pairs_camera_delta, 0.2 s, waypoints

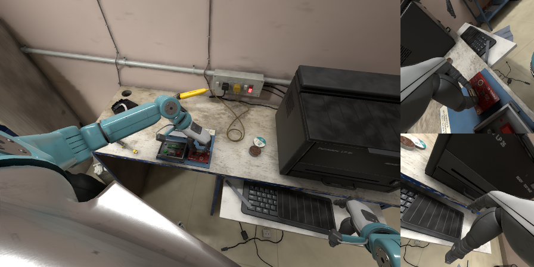R 381 248 511, 0 60 80, 52 -69 51, 96, tips 15 -12 123, 21 106 124, 4 106 125. L -1 62 691, 0 59 80, -98 -16 12, 9, tips 15 -29 124, 15 -62 126, 6 -44 73. Base. Head 31 53. Camera 626, 0 -60 -80

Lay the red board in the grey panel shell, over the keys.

R: position x=+0 y=+0 z=+0 | L: position x=-1 y=+1 z=+1 rotation rx=+0.0 ry=-0.1 rz=+0.1 grip=-9 thumb thumb_x=+1 thumb_y=-10 thumb_z=-2 index index_x=+1 index_y=+9 index_z=-3 middle middle_x=+0 middle_y=+0 middle_z=-4 | base forward=+0 left=+0 turn_left=+0.0
